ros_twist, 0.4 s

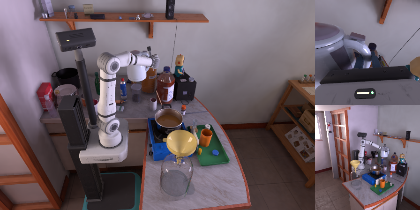R 332 492 1328, -13 94 -32, 94 23 27, 21. Base. Camera 275 -935 2037, 8 77 -63, 100 -7 4

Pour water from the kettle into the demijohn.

twist: {linear: {x: -0.097, y: 0.219, z: -0.032}, angular: {x: 0.00, y: 0.00, z: 0.22}}
gripper: {position: 0.000}
cmd_vel: {linear: {x: 0.000, y: 0.000}, angular: {z: 0.000}}
